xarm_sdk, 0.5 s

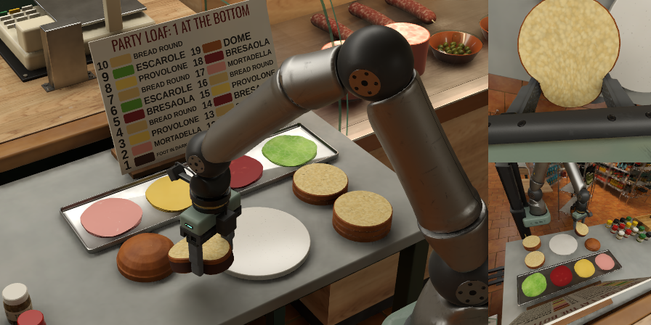R 290 -354 92, 1 0 -100, -95 -32 -1, 71. Camera 820 605 1070, -43 -69 -58, -84 53 -1
arm.set_servo_cartesian([290.3, -353.6, 92.2, -179.7, -0.1, -71.1])
arm.set_gripper_position(548)

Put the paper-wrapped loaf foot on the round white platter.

arm.set_servo_cartesian([186.8, -380.0, 94.8, -179.8, -0.1, -87.7])
arm.set_gripper_position(542)
